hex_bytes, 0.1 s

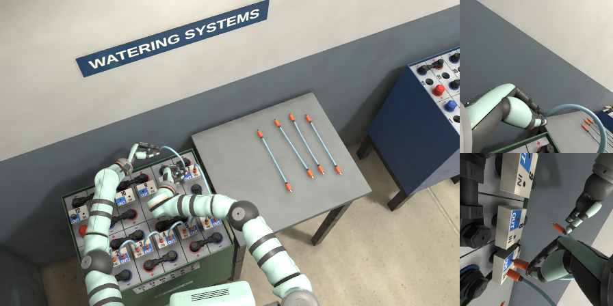R -134 1455 643, 69 53 49, -56 -4 83, 0, tips 13 32 105, 13 49 106, 6 38 52. L -228 1408 702, 93 29 21, 22 -2 -98, 0, tips 11 -30 106, 14 -45 106, 6 -38 52. Base. Camera 2394, 2 90 44, 100 -2 0

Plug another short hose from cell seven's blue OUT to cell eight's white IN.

814802811800800800FFF800800800800800800800800800800800800800800800FFF800800800800800800800800800800800800
